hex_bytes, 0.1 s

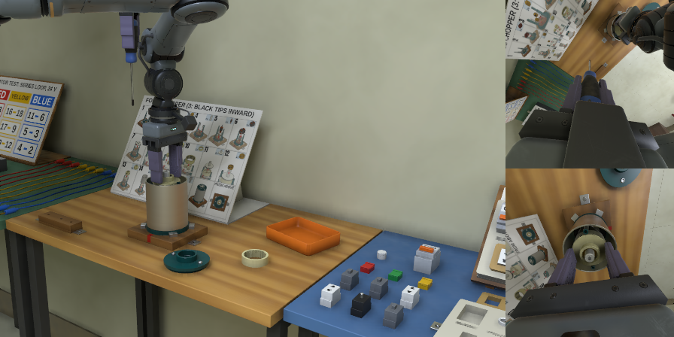R -191 364 1252, 0 100 1, -56 1 -83, 52. L -285 80 1375, 0 100 0, -9 0 -100, 30. Base. Camera 514, 0 27 96, 100 -1 0

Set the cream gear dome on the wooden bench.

8008008007FD80080DC9D800800800800800800FE8800800800
